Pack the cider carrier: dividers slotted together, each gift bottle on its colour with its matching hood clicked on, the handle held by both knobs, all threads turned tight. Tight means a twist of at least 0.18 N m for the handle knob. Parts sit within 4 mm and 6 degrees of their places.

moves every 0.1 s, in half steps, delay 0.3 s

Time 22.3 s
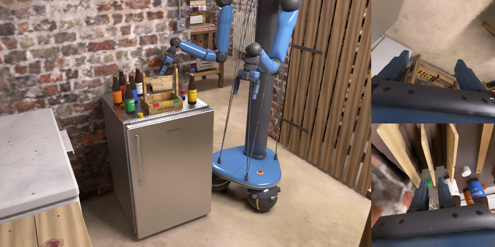C526 R458667778454588487526500403022e561640790 L574652629483596478579500438094e627634697

R498516501
R498534501
R500538500
R500534500
R501522502
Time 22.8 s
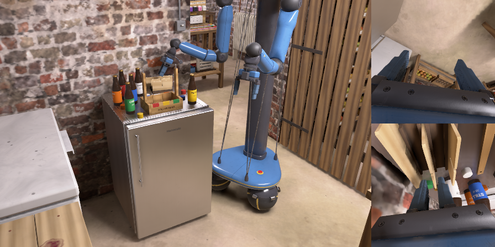C526 R458671778454588488526500403022e562640790 L574652629483596478579500438094e627634697

R503512500501502502478
R502506499
R500502500500500500500
hold
hold
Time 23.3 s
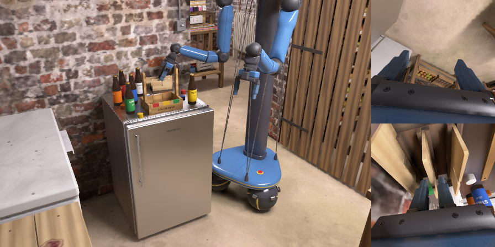C526 R458677778453588488525501403022e564640790 L574652629483596478579500438094e627634697

hold
hold
hold
R500496500
R500482500
R500464500
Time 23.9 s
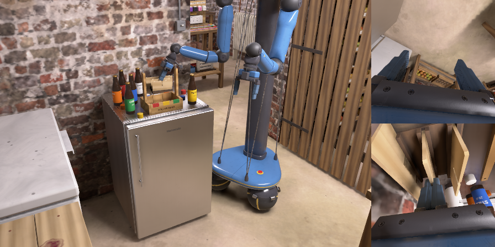C526 R458677778453588488525500403004e564640790 L574652629483596478579500438094e627634697

R499450498500502500500
R494438492500506500500
R487424475502518499500
R479414454503530498500
R476424429500540497500
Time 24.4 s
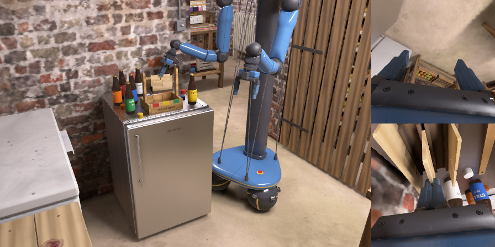C526 R457666777453588489523500403004e560640790 L574652629483596478579500438094e627634697

R477442410498546497500
R481458398499550498500
R484470393497552500500
R489482389496550501500
R495488387497550500500
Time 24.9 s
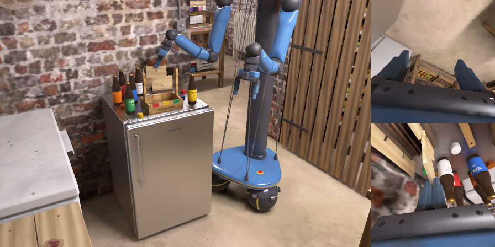C526 R451648757455589508484501401004e541637780 L574652629483596478579500438094e627634697

R501496388498550501500
R505506388498550504500
R512514387498550504500
R518520391500548503500
R520528404500544500500
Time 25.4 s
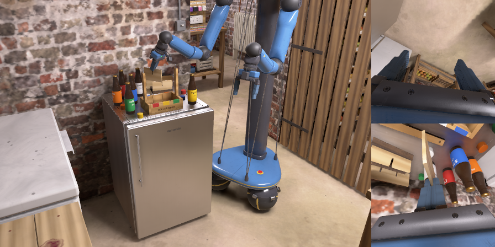C526 R450646725462588528439499421004e527626758 L574652629483596478579500438094e627634697

R521536416500542500500
R517542438500534500500
R512546462499522498500
R505534484497510500500
R502514496497504500500
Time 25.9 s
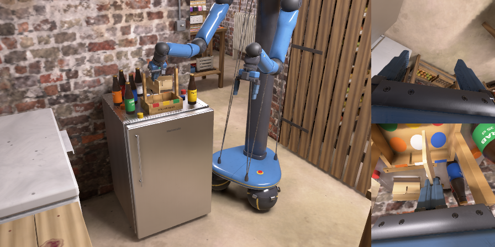C526 R454653701475587542414500449004e521612740 L574652629483596478579500438094e627634697

hold
hold
R502508503499500498500
R504518505496502498500
R502520503
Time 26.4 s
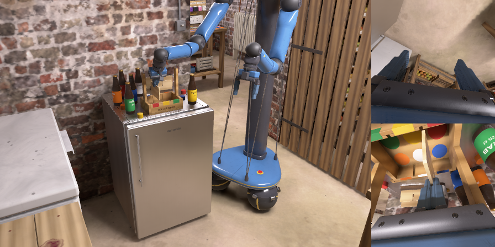C526 R456659698479588543410500456004e519606735 L574652629483596478579500438094e627634697

R500516503
R501508502
hold
hold
R500504500
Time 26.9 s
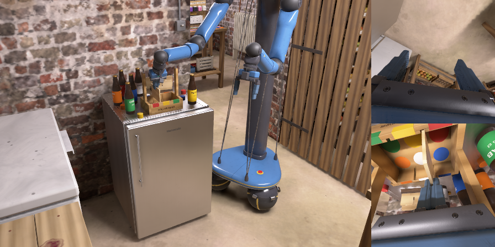C526 R456663698480589541410500457004e519607736 L574652629483596478579500438094e627634697

hold
R500502500
R500490500
R500478500
R500482500
hold
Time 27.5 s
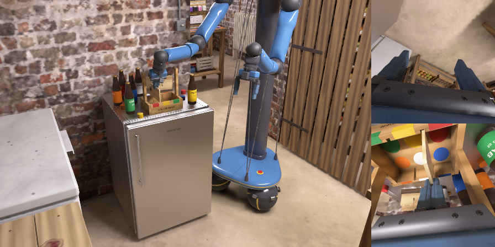C526 R456662698480589541410500457004e519607736 L574652629483596478579500438094e627634697

R501498502
hold
hold
R500506500503500500500
R500512500
R500512500
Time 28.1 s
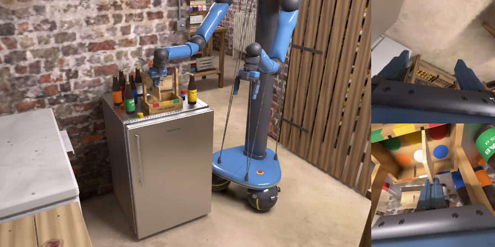C526 R456660698480589542410500457004e519607736 L574652629483596478579500438094e627634697

R501512502
hold
hold
hold
R500488500
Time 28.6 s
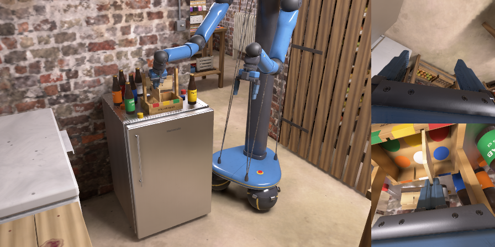C526 R456663698480588543410500457004e519606735 L574652629483596478579500438094e627634697

R500478500
R500482500
R501492502
hold
hold
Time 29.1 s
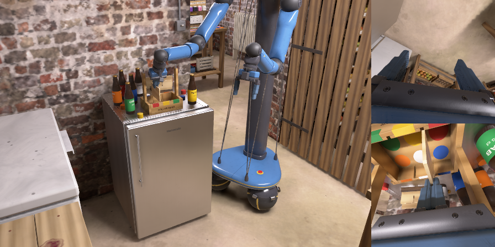C526 R456660698480588543410500457004e519607735 L574652629483596478579500438094e627634697

R500508500
R500514500500498500500
R500516500
R500514500
R500508500
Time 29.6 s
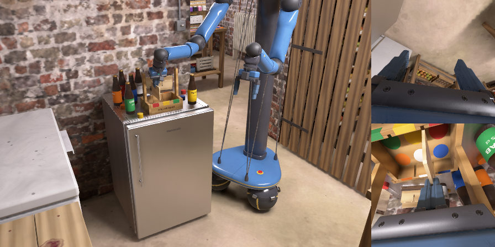C526 R456660699480588543410500457004e519607735 L574652629483596478579500438094e627634697

hold
hold
hold
R500490500
R500478500
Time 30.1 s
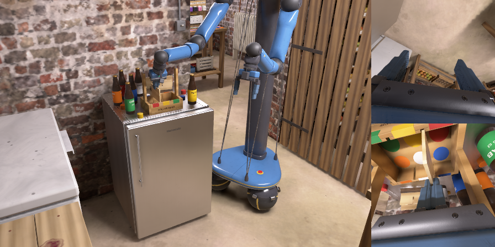C526 R456663699479588542410500456004e519606735 L574652629483596478579500438094e627634697

R500482500
hold
R501498502
hold
hold
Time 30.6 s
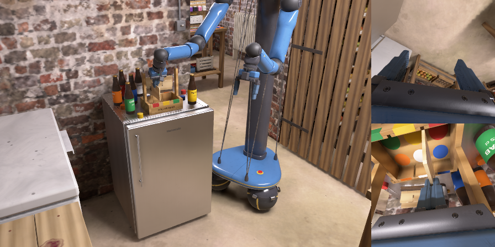C526 R456660698479588543410500456004e519607735 L574652629483596478579500438094e627634697

R500506497
R500512497500502500500
R502512499
R500512500
hold
hold
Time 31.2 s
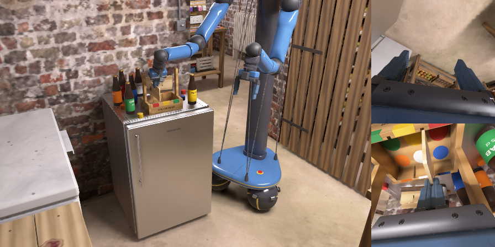C526 R456661698480588543410500457004e518606735 L574652629483596478579500438094e627634697

hold
R500488500
R500476500
R500480500
hold
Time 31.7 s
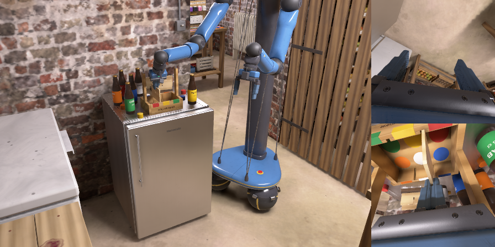C526 R456663698480588543410500457004e518606735 L574652629483596478579500438094e627634697

hold
hold
R501508502501498502500
R501514502
R501516502
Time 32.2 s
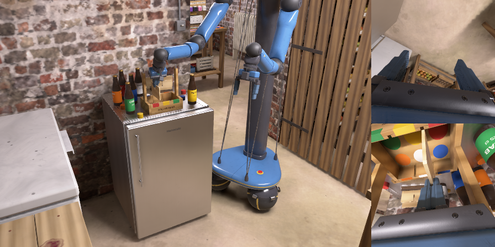C526 R456660698480588543410500457004e518606735 L574652629483596478579500438094e627634697

R501514502
R501508502
hold
hold
hold
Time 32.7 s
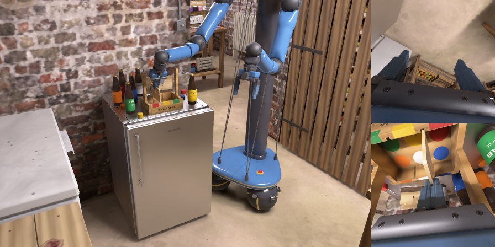C526 R456663698479588543410500456004e519607735 L574652629483596478579500438094e627634697

R500490500
R500478500
R502482499
R503492500
hold
hold
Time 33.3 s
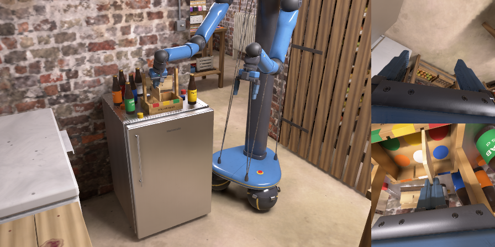C526 R456660698479588543410500456004e519607735 L574652629483596478579500438094e627634697

R497506502
R494514502
R496516501
R500514500
hold
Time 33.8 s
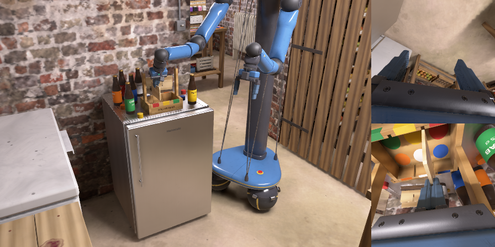C526 R456660698479588543410500456004e519607735 L574652629483596478579500438094e627634697

R501508502
hold
hold
R498494501
R500482503
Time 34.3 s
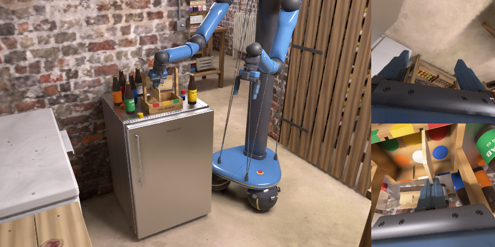C526 R456662698478587544410499456004e519606735 L575652629483596478579500438094e627634697

R500482503
R501492502
hold
hold
hold
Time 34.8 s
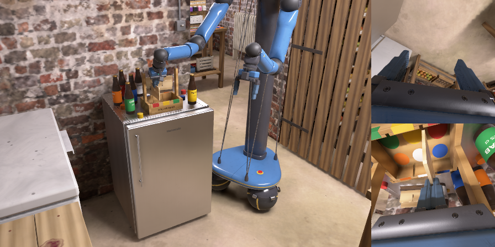C526 R455660699479588543410500456004e519607735 L574652629483596478579500438094e627634697

hold
R503508500503498500500
R506514498
R504516499
R502514499
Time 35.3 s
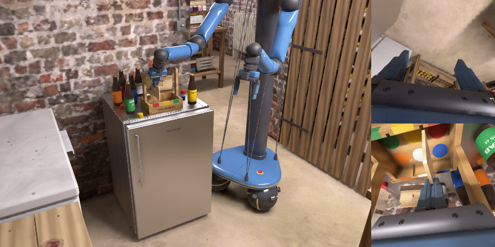C526 R456661699478587544410500456004e519606735 L574652629483596478579500438094e627634697

R500510500
hold
hold
hold
R501520502
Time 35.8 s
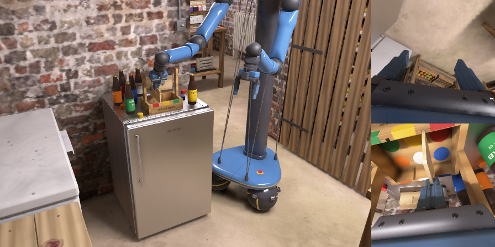C526 R456664698478587544411500455004e519606735 L574652629483596478579500438094e627634697

R501542502
R501548502
R501544502
R501532502
R501518502
R501508502
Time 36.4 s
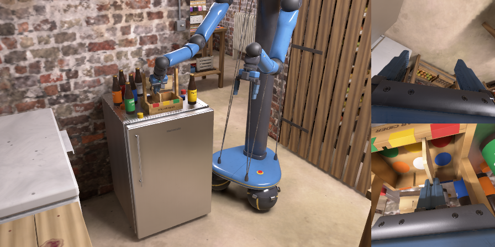C526 R456672699478587544410500455004e518604734 L574652629483596478579500438094e627634697

R501502502500500500515
hold
hold
hold
hold
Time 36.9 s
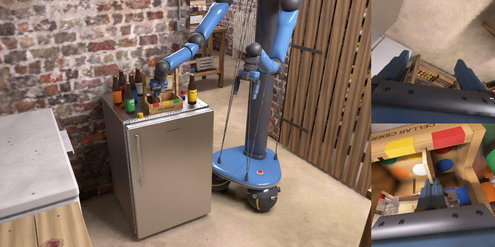C526 R456676699478587544411500455004e518603733 L574652629483596478579500438094e627634697

hold
R500496500
R499478498
R500460500500498500500
R504444509500494500500
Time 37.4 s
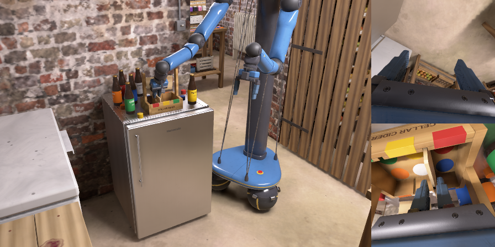C526 R457676699478587544410500455019e518603733 L574652629483596478579500438094e627634697

R507438520500488500503
R500444542499478498500
R493454562495470496500
R486460577494466495500
R477466591495458494500
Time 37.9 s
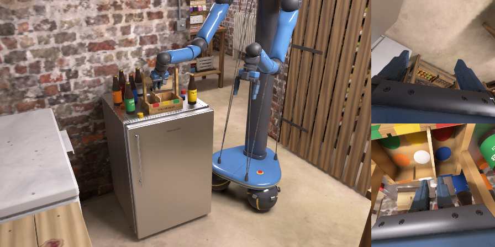C526 R457662703474588540416500446019e523614741 L574652629483596479579500438094e627634697

R472472602495452494500
R473480606495450494500
R480488606496448495500
R494498605497444500500
R511510603500440503500
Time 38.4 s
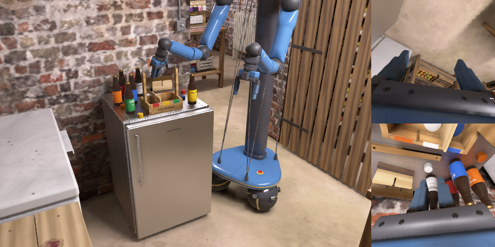C526 R451653728466592522444499417022e529629762 L574652629483596478579500438094e627634697

R525520600502436506500
R534530591503438510500
R540544580504442512500
R538552564503452510500
R526550540502468506500
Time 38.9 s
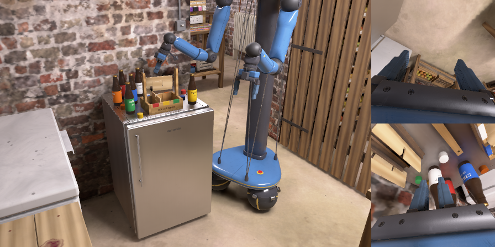C526 R454656754458591501493498400022e542637780 L574652629483596478579500438094e627634697

R514540519502484503500
R505522506501494502500
hold
hold
R501500502
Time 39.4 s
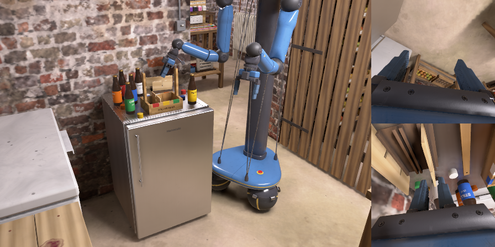C526 R462668766454588487526500403022e563640790 L574652629483596478579500438094e627634697

R501506502
R498522501
R497536500503500500500
R500538500
R500530500500500500500
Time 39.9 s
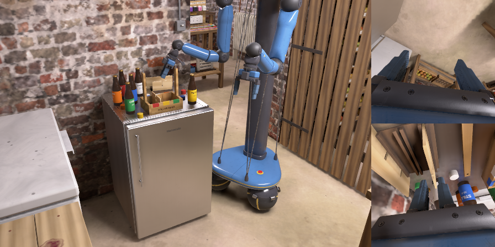C526 R461671766454588487526500403022e564640790 L574652629483596478579500438094e627634697

R500520500
R501510502
R501504502
hold
hold
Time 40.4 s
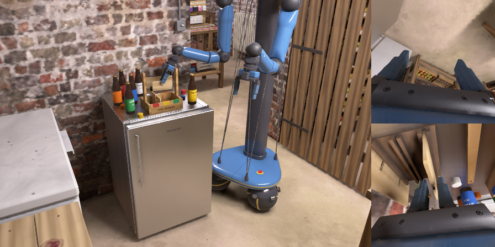C526 R461678766454588488526501403022e565640790 L574652629483596478579500438094e627634697

R500498500500500500478
hold
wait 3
R500500500
hold
hold
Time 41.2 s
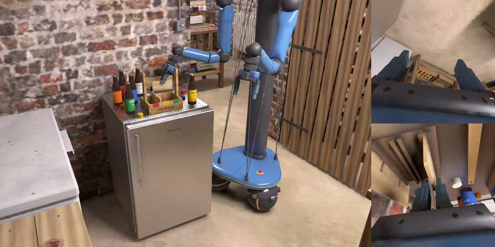C526 R461678766454588488526501403008e565640790 L574652629483596478579500438094e627634697

R500494500
R500478500
R500464500
R500456497499502498500
R500454490499506496500
R497458475499516491500
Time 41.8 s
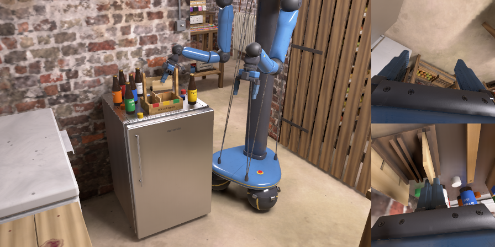C526 R461675766454588488526501403004e564640790 L574652629483596478579500438094e627634697

R491464464498524487500
R489468461497524485500
R491478467495520486500
R494490482
R499496496499502498500
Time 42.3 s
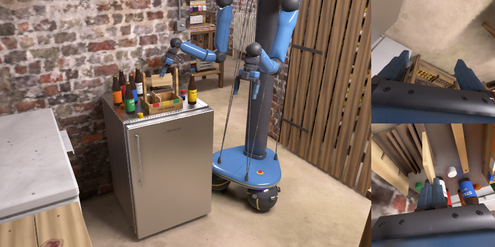C526 R460663760459591493512498401004e553639787 L574652629483596478579500438094e627634697

hold
hold
hold
hold
R500492500e500492500 L500492500e500492500
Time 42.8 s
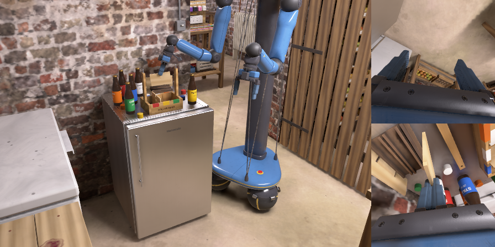C526 R459661757463593494505495400004e550639785 L574652629483596478579500438094e627634697

R500476500e500476500 L500476500e500476500
R500460500e500462500 L500460500e500462500
R501452502e499458498 L501452502e499458498
R501452502e499460498 L501452502e499458498
R500460500e500460500 L500462500e500460500
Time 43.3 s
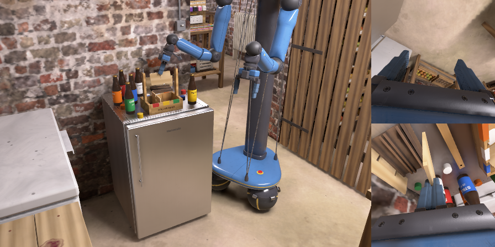C526 R459658757463593494505495400004e550634785 L574648629483596478579500438094e627629697

R499476498e504466502 L500476500e502468503
hold
hold
hold
hold
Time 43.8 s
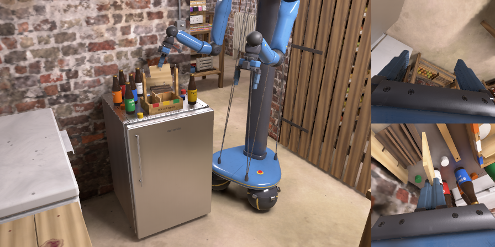C526 R459648757463593494505495400004e550626785 L574638629483596478579500438094e627620697

hold
R501494470504518502500
R500490436505536504500
R503486409505548504500
R504486393505558504500
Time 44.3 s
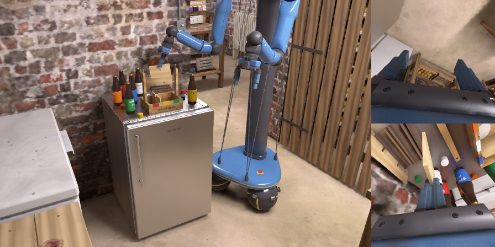C526 R459648754462593497499496400004e549625784 L574638629483596478579500438094e627620697

R508490388507562503500
R512492390505564504500
R518502396505564504500
R526514402504564505500
R536536420503560508500
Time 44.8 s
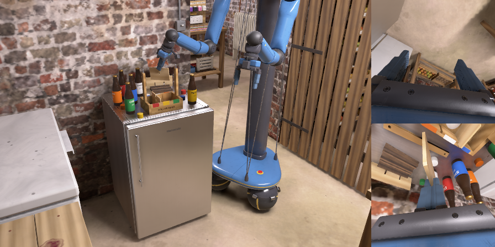C526 R460645729464591521453502412004e539621769 L574638629483596478579500438094e627620697

R543556440502554506500
R537562466501536504500
R525554487500520503500
R510532497
hold
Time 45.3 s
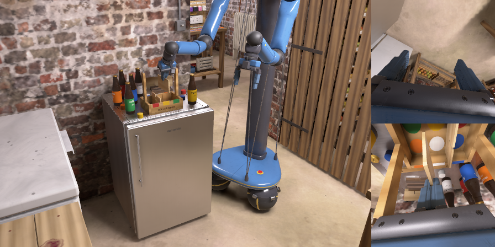C526 R469654706477588542413501450004e530608747 L574639629483596478579500438094e627620697

hold
hold
R501508502
R501518502
R501520502
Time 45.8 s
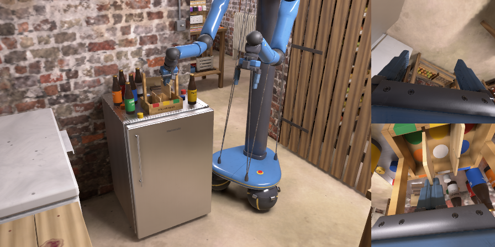C526 R471660705478588543411500455004e531607745 L574638629483596478579500438094e627620697

R501516502
R500510500
R501508502500502500500
R502508499
hold
